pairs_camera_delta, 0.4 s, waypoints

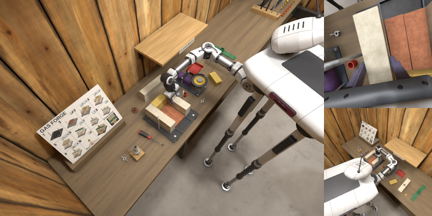R 97 -63 1385, 30 55 78, -63 73 -27, 58. Base. Camera 1252, -1 -53 -85

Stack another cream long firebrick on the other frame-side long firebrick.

rotation rx=-0.1 ry=+0.3 rz=-0.1 grip=+12 | base forward=+0 left=+0 turn_left=+0.0
